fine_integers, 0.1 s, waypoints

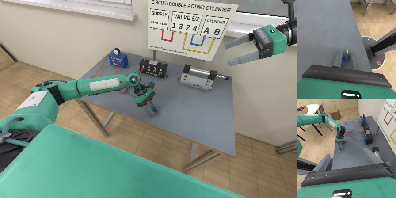R 590 -126 343, -5 82 -57, 100 4 -4, 110. L 470 111 16, -25 -65 -71, -93 36 1, 26. Base. Camera 127 25 571, 58 20 -79, 33 -95 0
58987,-12614,34305,-16059,-16387,-8070,11000,46999,11112,1566,13885,-20076,5611,2562,0,0,0

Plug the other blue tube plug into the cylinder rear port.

58984,-12627,34286,-16057,-16391,-8079,11000,46999,11112,1566,13859,-20073,5723,0,-2,-27,1
